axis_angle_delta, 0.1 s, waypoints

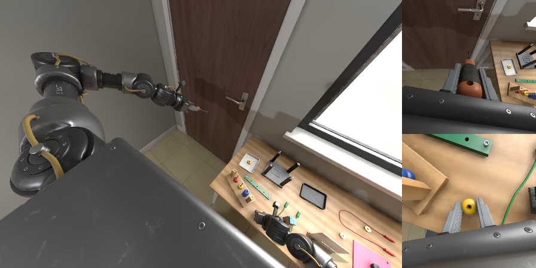R 399 -156 16, 39 15 -91, 37 -93 0, 29. L 552 415 383, 70 -25 -67, -34 -94 0, 32. Base. Camera 111 45 869, 50 36 -79, 59 -81 0

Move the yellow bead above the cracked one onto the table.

right position: 0.0 0.0 0.0; rotation: 0.50 0.44 0.74 0.4; gripper: 3.9
left position: 0.0 -0.1 0.0; rotation: -0.32 0.22 0.92 0.4; gripper: 0.0
base: 0.0 0.0 0.0
